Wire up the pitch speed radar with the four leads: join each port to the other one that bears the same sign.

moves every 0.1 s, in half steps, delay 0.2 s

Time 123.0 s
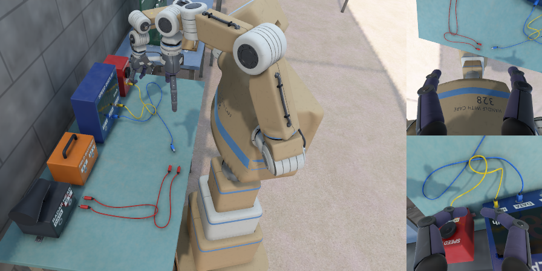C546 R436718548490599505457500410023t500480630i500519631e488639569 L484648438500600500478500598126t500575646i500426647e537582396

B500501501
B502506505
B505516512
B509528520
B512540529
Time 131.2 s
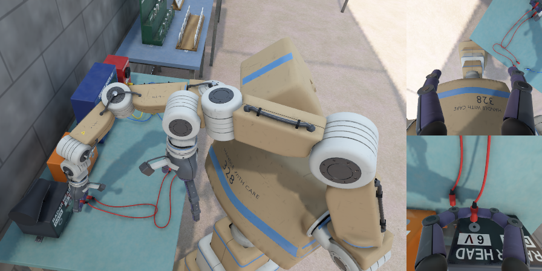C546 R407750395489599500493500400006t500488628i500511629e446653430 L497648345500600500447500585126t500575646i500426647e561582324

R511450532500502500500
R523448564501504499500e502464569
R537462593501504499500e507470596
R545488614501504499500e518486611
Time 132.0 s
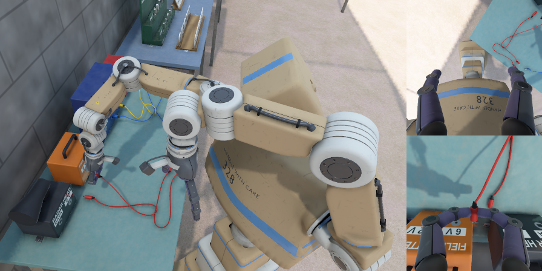C546 R416744424489599501489500401006t500488628i500511629e451648460 L497648346500600500447500585126t500575646i500426647e561582324

R473524521
R482510505
hold
hold
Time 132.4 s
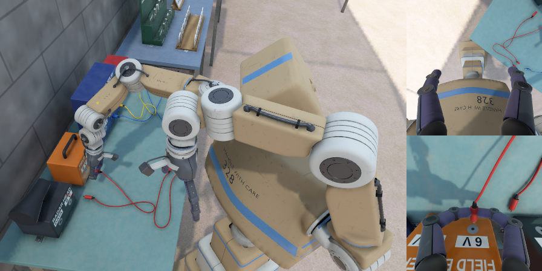C546 R411751431490600502489501401006t500488628i500511629e451650461 L497648345500600500447500585126t500575646i500426647e561582323

R503496500
R500498500
R493498502499500501500
R483498504
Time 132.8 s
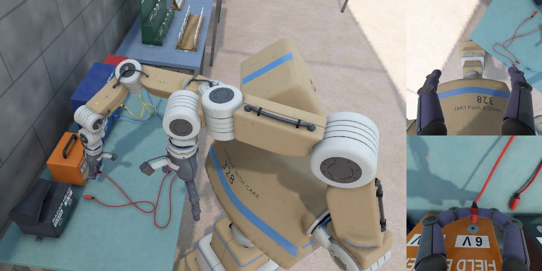C546 R411751431490599502489501401006t500488628i500511629e451651460 L497648345500600500447500585126t500575646i500426647e561582324

R480498504
R485496502
R487494502500500503500
R489494501500502506500
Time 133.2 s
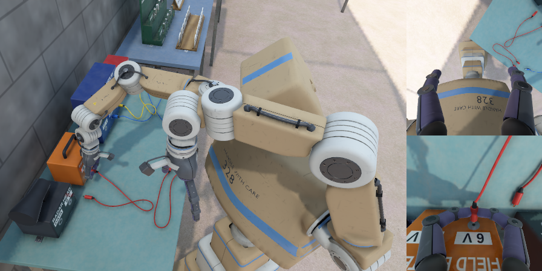C546 R407751431490599501489500401006t500488628i500511629e450651459 L497648345500600500447500585126t500575646i500426647e561582324

R489494501500502508500
R486494501501500511500
R483492501501500514500
R482492502501502514500
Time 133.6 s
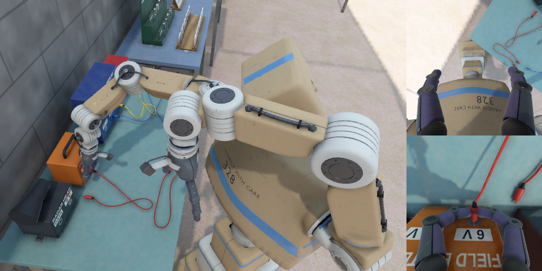C546 R405751432485599502489500401006t500488628i500511629e451652459 L497648345500600500447500585126t500575646i500426647e561582324

R477492501501502511500
R476492503
R482494502
hold
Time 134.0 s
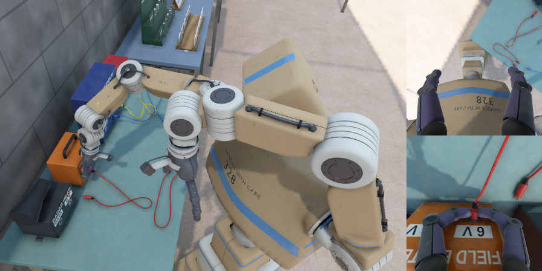C546 R403751432480598502489500401006t500488628i500511629e451652460 L497648345500600500447500585126t500575646i500426647e561582324

hold
hold
R492492500
R500492500
R504492498
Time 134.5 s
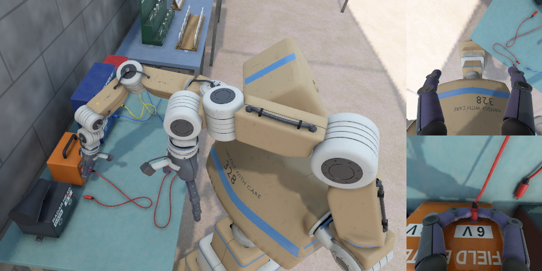C546 R403751432479598502489500401006t500488628i500511629e451652460 L498648345500600500447500585126t500575646i500426647e560583324

R507492498
R507492498
hold
hold
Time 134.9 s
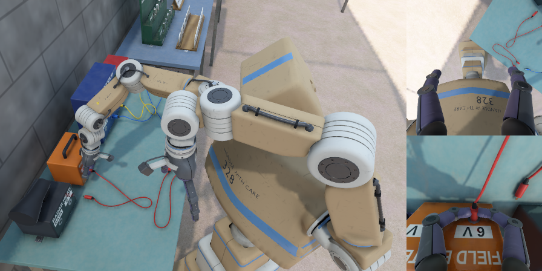C546 R403751432479598502488500401006t500488628i500511629e451651461 L497648345501600500447500585126t500575646i500426647e561582324

hold
R504496498
hold
hold
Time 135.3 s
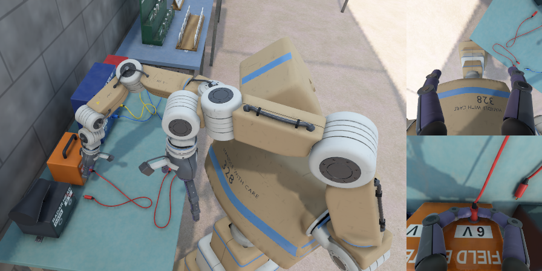C546 R404751432479598502488500401006t500488628i500511630e452651462 L497648345500600500447500585126t500575646i500426647e561582323

hold
R503496500
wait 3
Rt500519486i500471476
Rt500510494i500484490
Rt500499500i500499500
Rt500498500i500501500
Rt500496500i500503500
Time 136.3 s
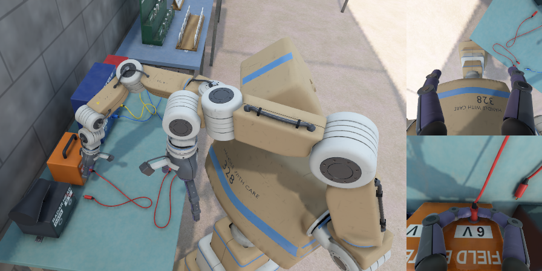C546 R404751432479598502488500401007t500488629i500511630e452651461 L497648345500600500447500585126t500575646i500426647e561582324

Rt500494500i500507500
Rt500493501i500507500
Rt500497501
Ri500502500
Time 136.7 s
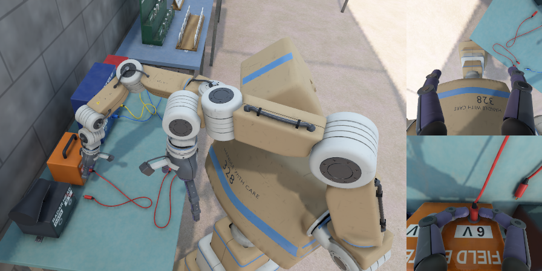C546 R404751432479598502488500401018t500482629i500517630e452651461 L497648345500600500447500585126t500575646i500426647e561582324

R507488498t500501500
R510478498i500499500
R513462498
R514450499
